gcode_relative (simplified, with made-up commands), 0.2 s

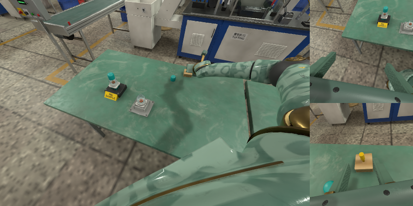R 597 -533 106, 73 -39 -56, -46 -89 0, 50. L 341 354 428, 65 -21 -73, -59 -74 -32, 110. Base. Head -26 54. Camera 126 -32 582, 53 -25 -81, -43 -90 0

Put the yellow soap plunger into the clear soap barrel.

T1 G91 G1 X13.4 Y-7.5 Z-9.2 A-0.2 B-0.2 C0.1 S45.0
